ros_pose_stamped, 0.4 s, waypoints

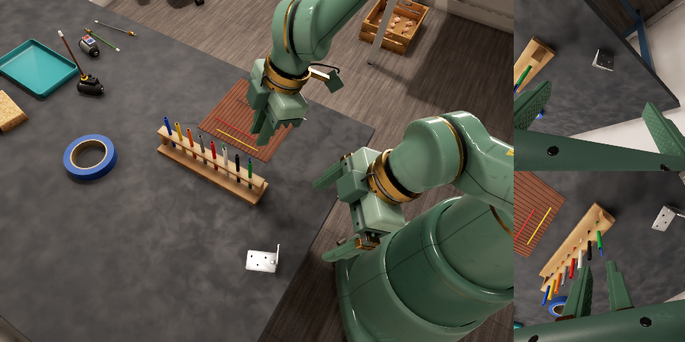R 489 -136 196, 27 9 -96, -33 94 0, 18. L 393 30 192, 48 0 -88, 0 100 0, 110. Camera 517 250 705, -3 -52 -86, -100 4 1
right_pose: {position: {x: 0.4891, y: -0.1356, z: 0.1958}, orientation: {x: -0.165, y: 0.976, z: 0.024, w: 0.140}}
right_gripper: {position: 0.0180}
left_pose: {position: {x: 0.3932, y: 0.0296, z: 0.1925}, orientation: {x: 0.002, y: 0.969, z: 0.000, w: 0.246}}
left_gripper: {position: 0.1100}

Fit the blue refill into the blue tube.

right_pose: {position: {x: 0.4957, y: -0.1319, z: 0.1952}, orientation: {x: -0.169, y: 0.974, z: 0.024, w: 0.148}}
left_pose: {position: {x: 0.3923, y: 0.0294, z: 0.1921}, orientation: {x: 0.002, y: 0.969, z: 0.000, w: 0.246}}
